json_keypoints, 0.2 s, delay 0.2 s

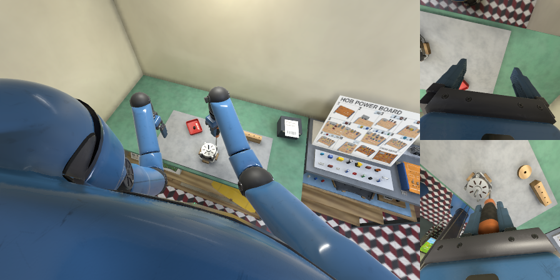R 501 187 227, 0 -1 -100, 90 -43 0, 30. L 401 480 165, 0 0 -100, -10 99 0, 94. Base. Head 25 60. Camera 91 29 912, 45 21 -87, 43 -90 0
{"right": {"points": [500.8, 187.5, 346.6, 478.0, 197.5, 226.5, 523.3, 175.8, 226.7]}, "left": {"points": [401.1, 480.3, 284.9, 395.0, 536.6, 164.8, 406.8, 423.2, 165.1]}, "base": [0.0, 0.0, 0.000], "head": [0.441, 1.053]}

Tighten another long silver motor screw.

{"right": {"points": [498.5, 187.7, 348.5, 479.1, 177.3, 228.4, 519.2, 196.5, 228.5]}, "left": {"points": [400.6, 480.2, 285.2, 394.6, 536.5, 165.1, 406.4, 423.1, 165.4]}, "head": [0.438, 1.053]}
